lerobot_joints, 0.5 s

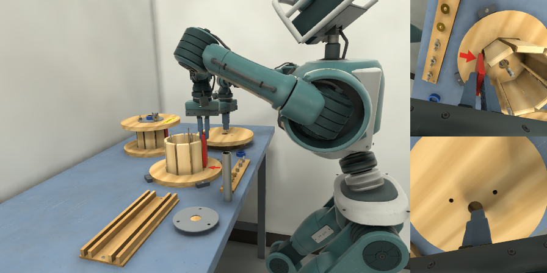R joints 98 72 -99 103 -88 88 -121, 433 -382 80, 0 0 -100, -47 -88 0, 0. L joints 118 4 -111 89 -61 73 -5, 419 -44 137, 0 0 -100, 99 17 0, 9. Torso joints 327. Base. Camera 81 904 424, 32 -91 -28, -95 -32 -5
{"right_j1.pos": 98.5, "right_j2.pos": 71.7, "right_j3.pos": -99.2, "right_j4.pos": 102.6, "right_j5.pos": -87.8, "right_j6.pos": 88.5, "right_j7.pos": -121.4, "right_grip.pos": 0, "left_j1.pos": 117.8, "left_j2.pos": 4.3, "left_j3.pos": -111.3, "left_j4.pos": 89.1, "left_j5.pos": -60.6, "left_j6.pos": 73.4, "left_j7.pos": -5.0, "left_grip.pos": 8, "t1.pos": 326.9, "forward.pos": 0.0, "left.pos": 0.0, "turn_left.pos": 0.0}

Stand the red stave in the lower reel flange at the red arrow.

{"right_j1.pos": 98.5, "right_j2.pos": 71.7, "right_j3.pos": -99.2, "right_j4.pos": 102.6, "right_j5.pos": -87.8, "right_j6.pos": 88.4, "right_j7.pos": -121.4, "right_grip.pos": 0, "left_j1.pos": 115.6, "left_j2.pos": 3.9, "left_j3.pos": -112.5, "left_j4.pos": 87.4, "left_j5.pos": -61.8, "left_j6.pos": 72.7, "left_j7.pos": -6.3, "left_grip.pos": 0, "t1.pos": 326.9, "forward.pos": 0.0, "left.pos": 0.0, "turn_left.pos": 0.0}
